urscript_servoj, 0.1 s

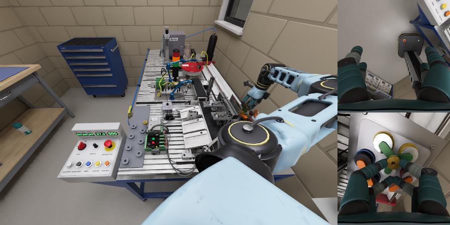R joints 71 120 -92 67 -74 77 -125, 113 -749 110, 0 0 -100, -35 -94 0, 17, tips 19 -17 130, 19 16 131, -19 4 126, -19 -6 127. L joints 115 72 -86 116 -70 111 -43, 378 300 305, 0 0 -100, 0 -100 0, 112, tips 19 66 131, 19 -66 131, -19 -66 131, -19 66 131. Torso joints 749. Base. Head -46 46. Camera 107 -59 571, 49 -50 -72, -72 -70 0
servoj([1.2338, 2.0898, -1.6069, 1.1629, -1.2839, 1.3352, -2.1816]) # right
rq_move(215) # right
set_thumb([0.019, -0.017, 0.130]) # right
set_index([0.019, 0.016, 0.131]) # right
set_middle([-0.019, 0.004, 0.126]) # right
set_ring([-0.019, -0.006, 0.127]) # right
servoj([2.0050, 1.2624, -1.4993, 2.0193, -1.2238, 1.9440, -0.7431]) # left
rq_move(0) # left
set_thumb([0.019, 0.066, 0.131]) # left
set_index([0.019, -0.066, 0.131]) # left
set_middle([-0.019, -0.066, 0.131]) # left
set_ring([-0.019, 0.066, 0.131]) # left
set_torso([0.749])
set_base([0.000, 0.000, 0.0000])
set_head([-0.7986, 0.8002])

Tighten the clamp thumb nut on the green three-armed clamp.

servoj([1.1988, 2.1064, -1.5929, 1.2236, -1.2693, 1.3165, -1.4823]) # right
rq_move(249) # right
set_thumb([0.019, 0.004, 0.121]) # right
set_index([0.019, -0.015, 0.114]) # right
set_middle([-0.019, -0.012, 0.116]) # right
set_ring([-0.019, 0.012, 0.116]) # right
servoj([2.0027, 1.2643, -1.5007, 2.0216, -1.2258, 1.9409, -0.7437]) # left
set_torso([0.750])
set_base([0.000, 0.000, 0.0001])
